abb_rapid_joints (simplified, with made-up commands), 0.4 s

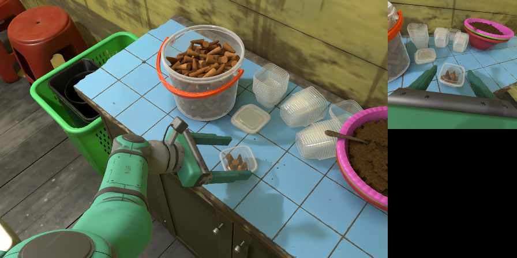R joints -39 85 -126 98 10 -64 -64, 244 738 58, 37 76 -53, 90 -43 1, 97. Camera 537 349 793, -46 42 -79, 73 68 -7
MoveAbsJ [-39.3,85.3,-125.9,98.2,10.4,-63.7,-63.9], v10, fine, tool0;
g_MoveTo 96.9;

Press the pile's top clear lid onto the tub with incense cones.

MoveAbsJ [-39.1,85.9,-125.6,99.2,10.9,-64.2,-64.0], v10, fine, tool0;
